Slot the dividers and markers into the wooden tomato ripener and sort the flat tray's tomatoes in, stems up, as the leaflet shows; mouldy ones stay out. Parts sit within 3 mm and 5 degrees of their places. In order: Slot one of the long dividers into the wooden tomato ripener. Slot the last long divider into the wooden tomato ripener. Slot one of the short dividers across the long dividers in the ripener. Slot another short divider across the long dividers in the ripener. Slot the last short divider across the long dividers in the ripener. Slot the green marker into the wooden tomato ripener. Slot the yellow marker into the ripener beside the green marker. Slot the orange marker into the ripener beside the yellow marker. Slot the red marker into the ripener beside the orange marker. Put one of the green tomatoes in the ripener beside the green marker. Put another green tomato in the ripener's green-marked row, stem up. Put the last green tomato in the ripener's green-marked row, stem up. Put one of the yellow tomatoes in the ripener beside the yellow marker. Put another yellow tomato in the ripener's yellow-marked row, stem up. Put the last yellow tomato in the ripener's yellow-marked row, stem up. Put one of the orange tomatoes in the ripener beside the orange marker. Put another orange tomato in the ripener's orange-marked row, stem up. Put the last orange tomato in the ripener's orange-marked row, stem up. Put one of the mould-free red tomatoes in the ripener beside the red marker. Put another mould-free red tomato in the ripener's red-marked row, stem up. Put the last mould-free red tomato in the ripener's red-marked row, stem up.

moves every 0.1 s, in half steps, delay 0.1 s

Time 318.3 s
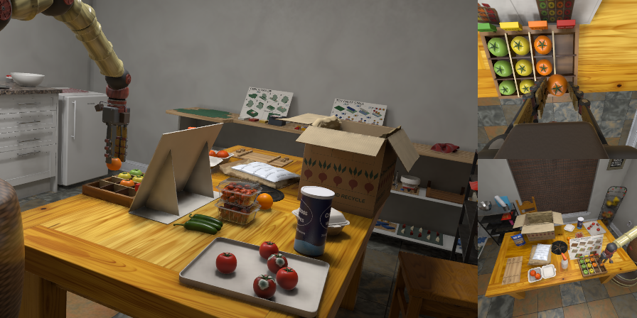C513 R400596632500600498458499409046e378475542

R484544550
R493544523
R499530507
R501512497
hold
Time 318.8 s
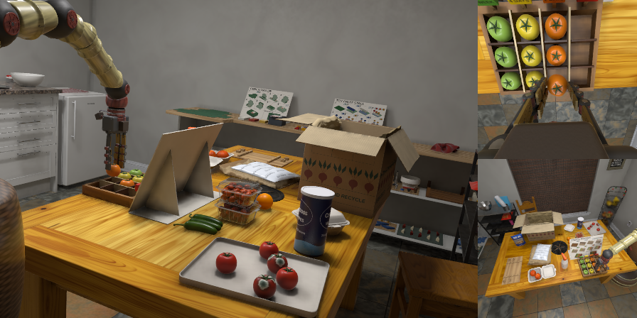C513 R397606639500600499458499409046e377486548

hold
hold
hold
hold
R502496495
R504496494
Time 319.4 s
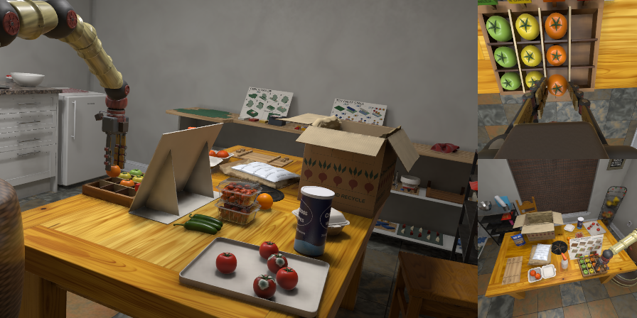C513 R398606639500600500458500409046e378485548

hold
hold
hold
R501510497
R501524497503502501500
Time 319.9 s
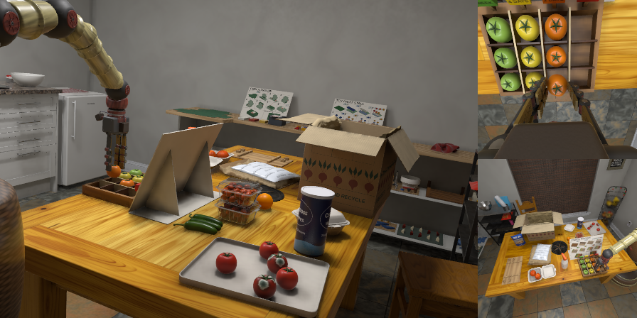C513 R398606639500600500458500409046e378486548

R500534496
R499532498
R498524496500500500500
R499514498500500500508
R501504497
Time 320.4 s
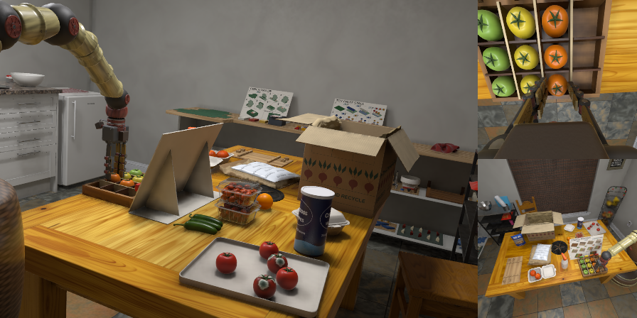C513 R398615639500600500458500409046e378491550

hold
hold
hold
hold
hold
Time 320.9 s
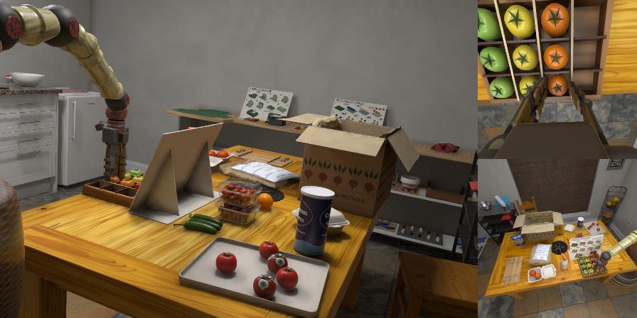C513 R398615639500600500458500409054e378491550

hold
R500474496
R501454488
R508434465
R512436434500500500508
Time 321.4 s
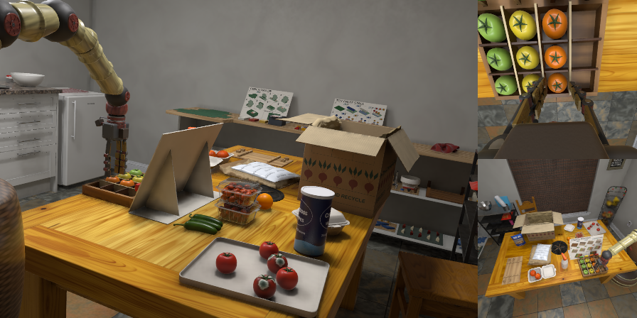C513 R398608636500600500458500409054e378484547

R518452409
R522478389
R524494384498502501500
R524496384
R524496384
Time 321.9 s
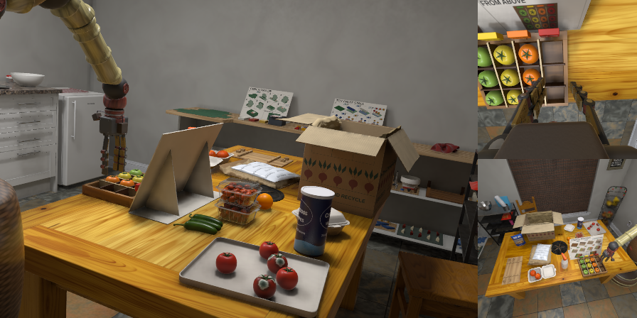C513 R404602609500600501457501410062e380465530

R525496381497502499500
R526496383
R526496385
R531496385498502501500
R536498387
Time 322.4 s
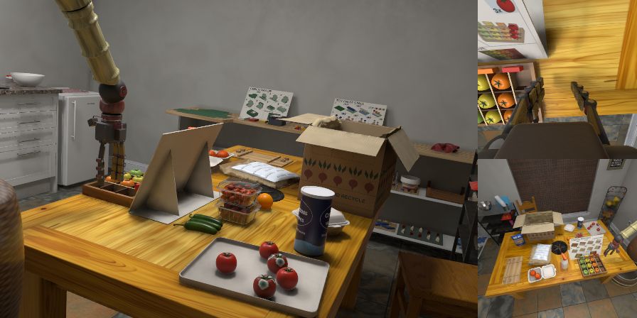C513 R411602579500600501456501410062e383454514

R542498390
R550498393
R564496402497502499500
R579496415
R594496432497502499500
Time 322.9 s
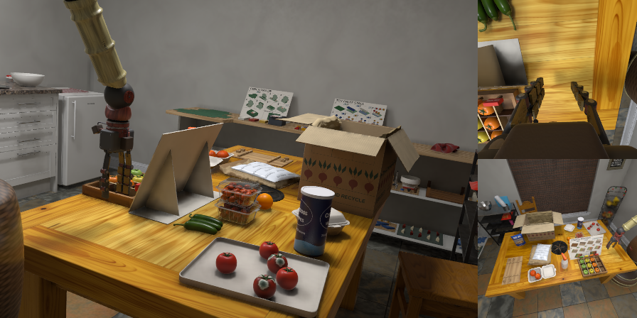C513 R426602552500600501454501411062e390449500

R601498442
R605498447
R605498447499502498500
R607496446499502498500
R606496444
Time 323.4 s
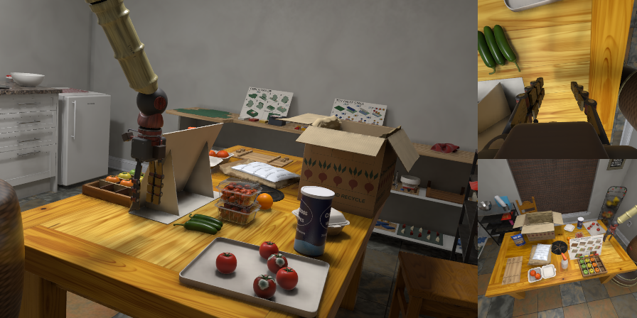C513 R453602538499600501453500412062e404451494

R606496444
R604498445499502498500
R604496445
R604498445
R606496444498502496500
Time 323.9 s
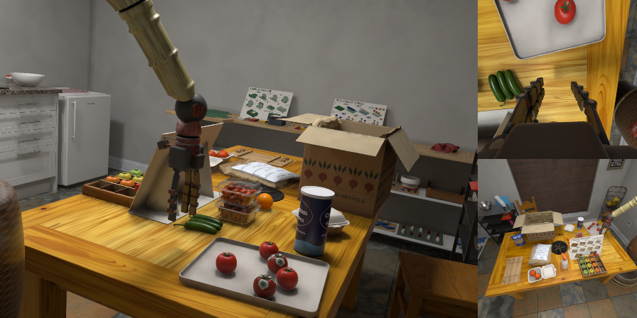C513 R481602523499600501452500412062e419456487

R604498445
R604496443499502498500
R602496444
R602496444
R603498446498502496500
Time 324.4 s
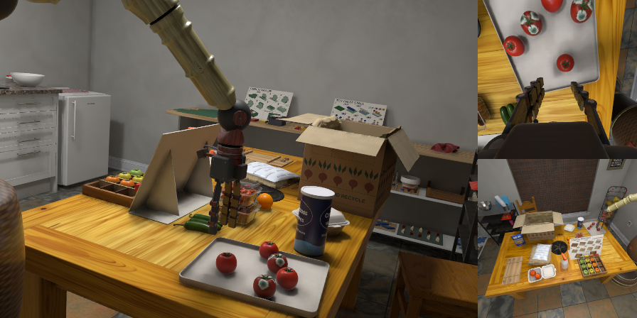C513 R508602508499600501451500413062e433465480

R603498446
R601496447499502498500
R600496445
R598498446
R586506452
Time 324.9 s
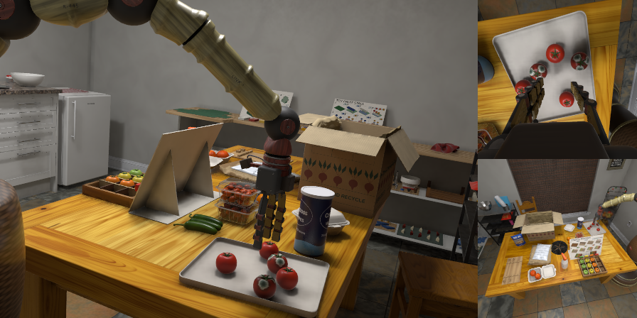C513 R536602493499600500450500413062e448479473

R570514461
R542520477
R517520489
R501512497
hold
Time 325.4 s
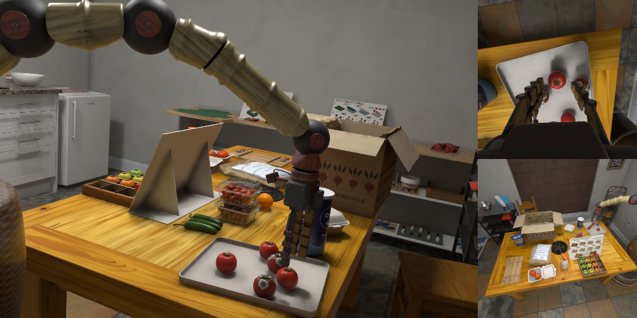C513 R546608487499600500450500414062e455489470

R498496501499502498500
hold
hold
hold
hold
R494494501
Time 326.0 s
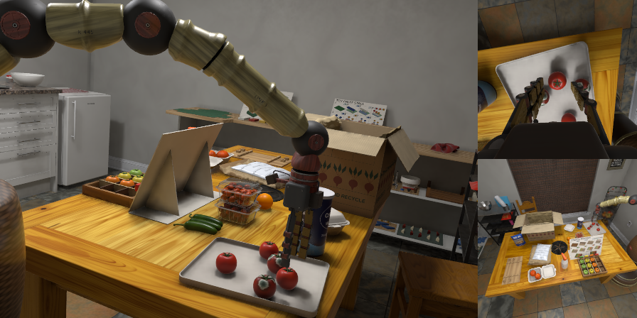C513 R547608487500600500449500414062e455489470

R492494502
hold
hold
hold
R496518502502500499500
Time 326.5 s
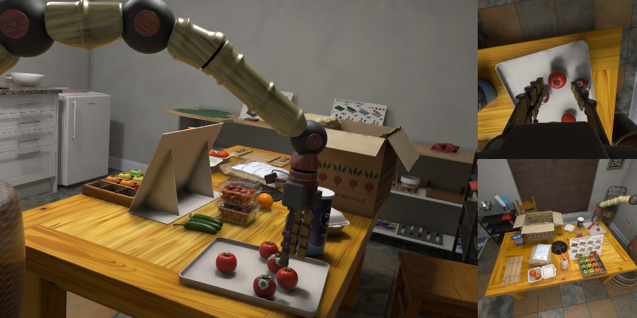C513 R546608487500600500449500414062e454488470

R496540502
R494548501
R497536499
R497516499
hold
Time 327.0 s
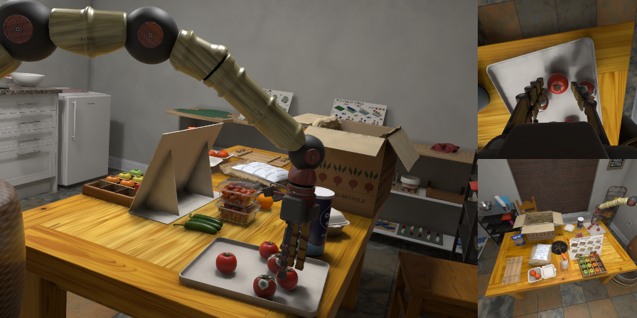C513 R546617488500600500449500414062e456494471

hold
R496496500500500500481
hold
hold
hold
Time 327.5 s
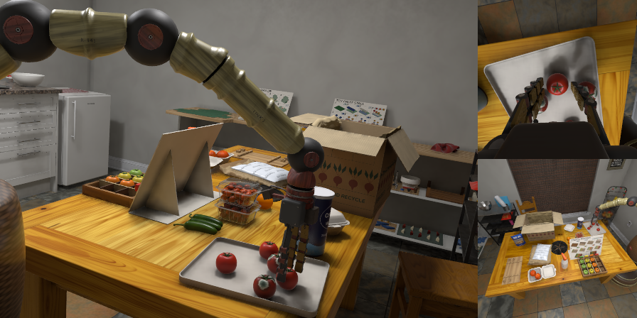C513 R546617488500600500449500414062e456494471

hold
hold
hold
hold
hold
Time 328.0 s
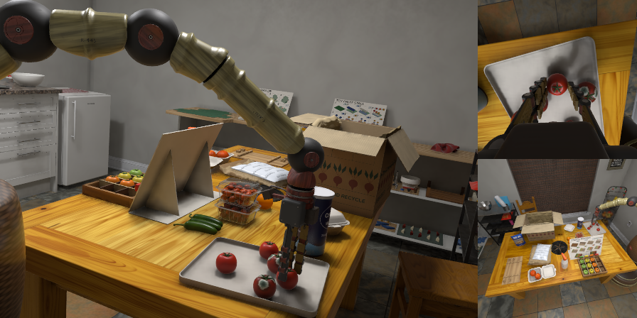C513 R546617488500600500449500414046e456494471

hold
R497476499
R497452499
R495420503
R483406506
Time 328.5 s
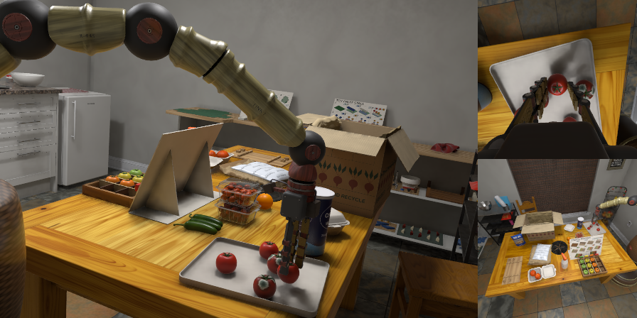C513 R545609488500600500449500414045e454488470

R460410519
R435430531
R413460545500498500500
R400482551
R392496552499498503500
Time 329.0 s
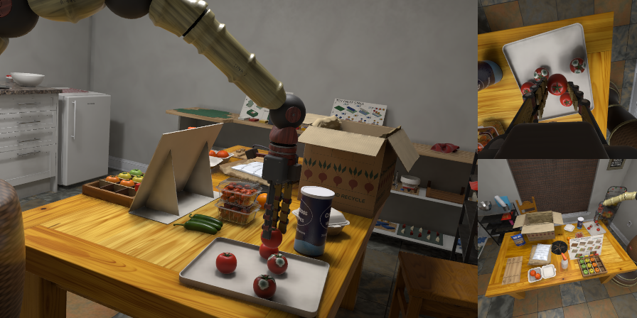C513 R528595497501600501450501414045e441469474

R395496553499498503500
R397496552
R395496553501498502500
R394494551
R394494551501498502500
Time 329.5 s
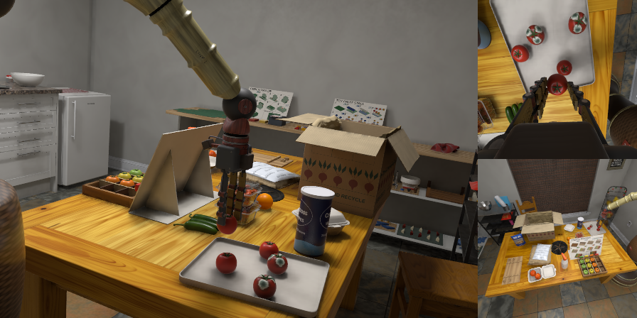C513 R501595511501600500451500413045e426458480

R397496552
R395498553501498502500
R395496553
R396496551500498500500
R396496551
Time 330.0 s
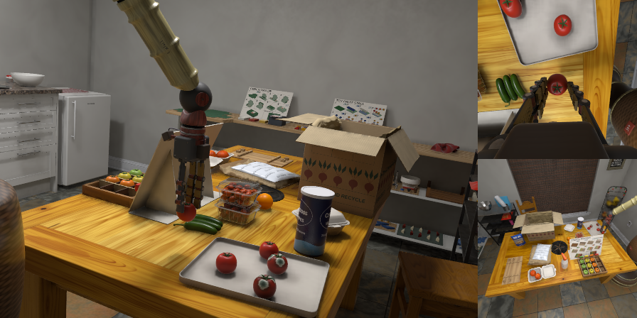C513 R474595525501600500452501412045e411450486

R394496551499498503500
R397496552
R397496552501498502500
R396496551
R397496550501496502500
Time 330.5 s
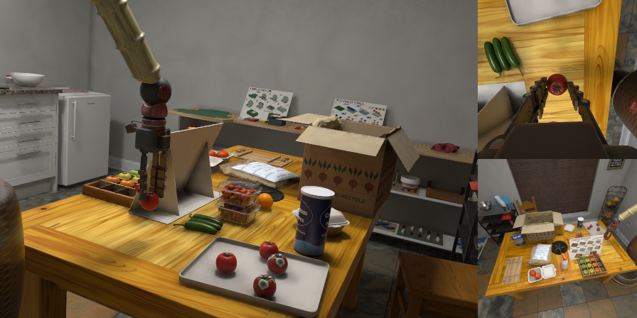C513 R446595540501600499454500411045e396446492

R399496549
R404496549
R419496557
R436498569502498504500
R456498588
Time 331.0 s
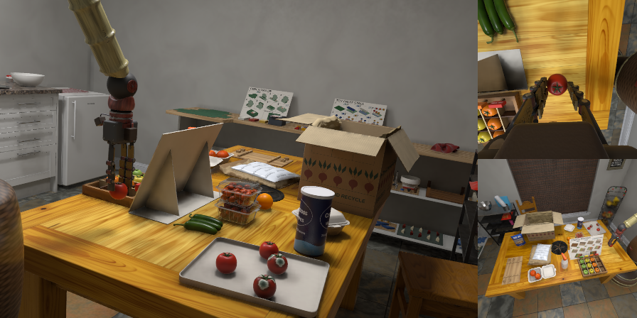C513 R423595555501600499456500410045e386445499

R475496605503498501500
R489496614503498501500
R496498615
R502496615
R506496613503498501500
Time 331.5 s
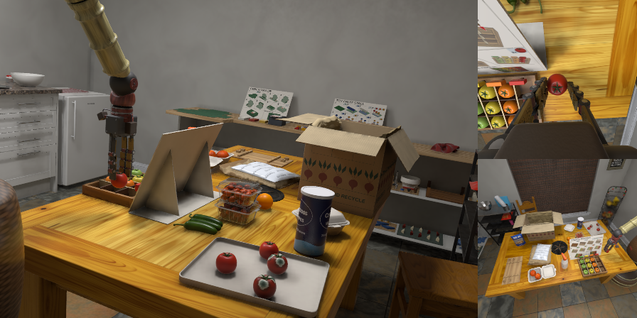C513 R419595585500600499457499410045e386454515

R508500612
R509508605502498499500
R507528579
R505544551
R502544523
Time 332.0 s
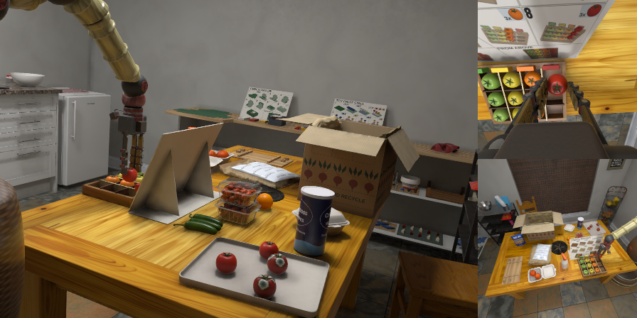C513 R420601609500600498458499409045e389468531

R503530507
R502512499
R501500497
hold
hold
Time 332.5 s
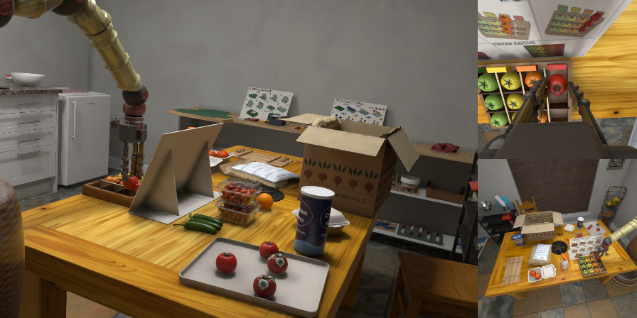C513 R421606610500600500458500409045e389471533

hold
hold
R503496496
R505496496
R504496494
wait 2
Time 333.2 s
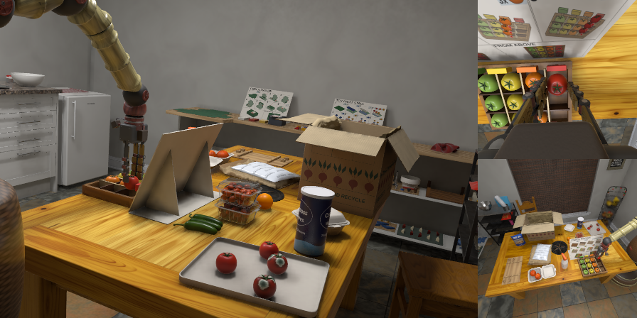C513 R421606609500600500458500409045e390471533

hold
R499510498
R498526501501498502500
R497536499
R499534498
R500524496
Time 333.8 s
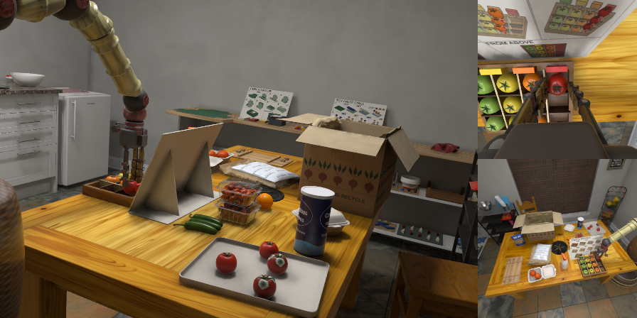C513 R421612610500600500459500409045e391475535

R500516496502500499509
hold
R498498496500500500500
R499496498
hold
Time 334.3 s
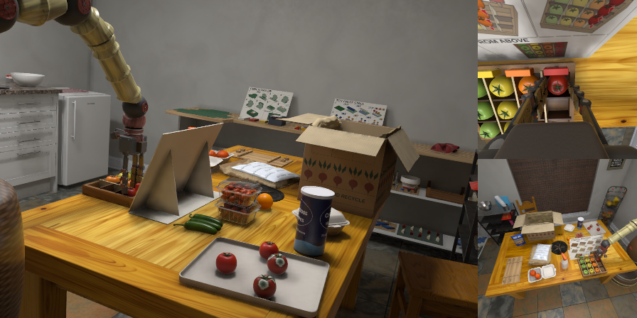C513 R421615610500600500459500409054e391477536

hold
hold
R500496496
hold
hold
hold
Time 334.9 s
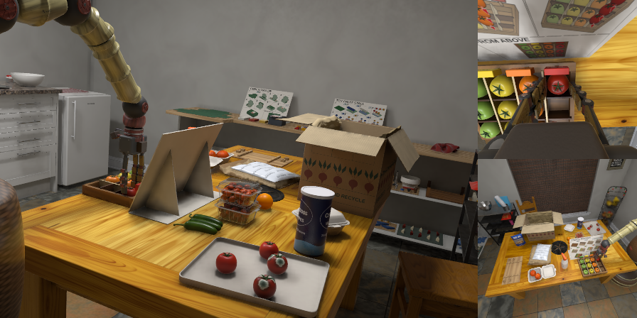C513 R421616610500600500459500409054e391477536

hold
R500476496
R497454490
R489434472
R476434447500500500508
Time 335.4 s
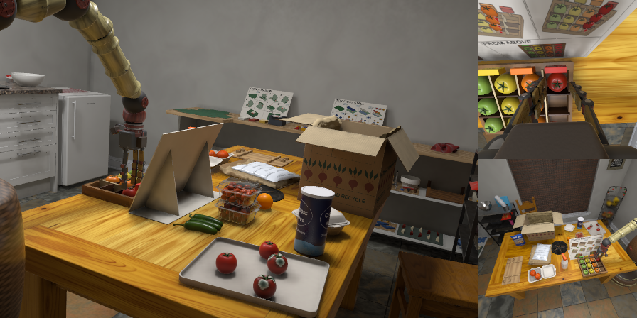C513 R420608607500600500459500409054e389471532

R466452421
R458476400
R461494388
R472496387
R491498384
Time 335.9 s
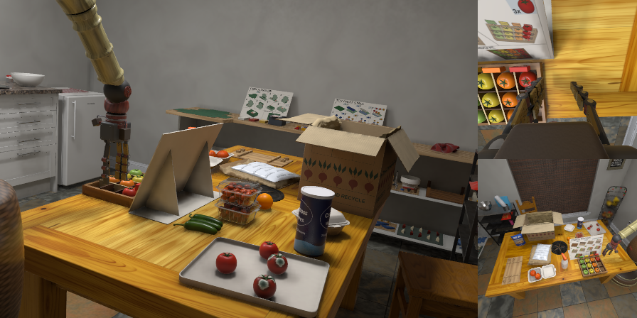C513 R411602582500600501459501409062e383455516

R511496386
R545496400
R575496421
R598500441
R609498454
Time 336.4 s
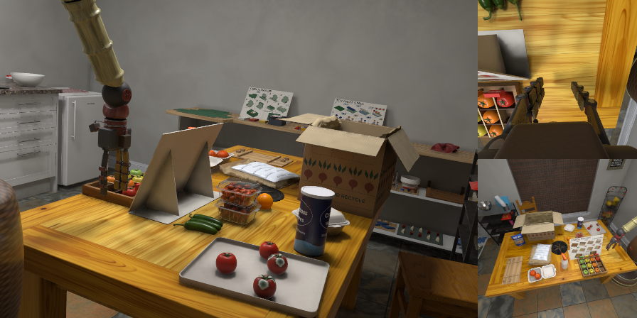C513 R424602559500600501459501409062e390450504

R611496459
R611496459
R612496461
R615498462
R617498466
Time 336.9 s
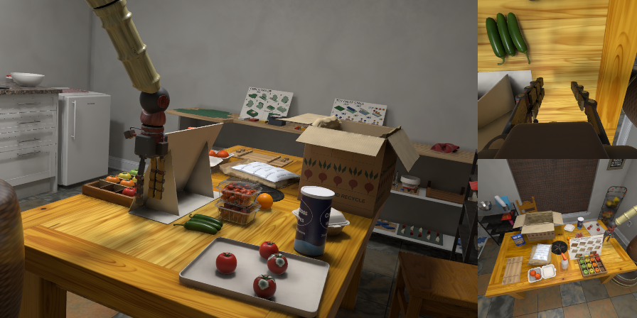C513 R453602548499600500459500409062e405454500

R615498466
R615496466
R615496466
R615498466
R613496467
